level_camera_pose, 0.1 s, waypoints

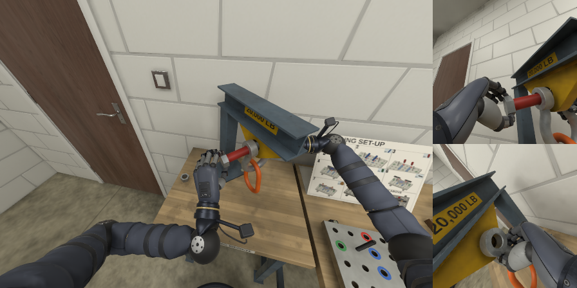R 176 353 388, -87 25 -42, -43 1 90, 17, tips 14 31 124, 20 63 125, 4 63 125, -12 64 122, -28 64 109. L 19 338 316, 36 24 90, 35 86 -37, 39, tips 15 -18 124, 21 -72 126, 4 -72 125, -13 -72 122, -28 -68 109. Base. Camera 645, 0 64 76, 100 0 0
R544588347413525458457501590017t500500500i500500500m500500500r500500500l500500500 L505584329536524590535586463039t500500500i500500500m500500500r500500500l500500500 B500500500

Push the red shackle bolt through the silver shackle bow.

R544588347413525458457501590003t499536482i500482493m500489496r499497498l500497500 L505584329535524591535586464023t500496500i500504500m500504500r500503500l500503500
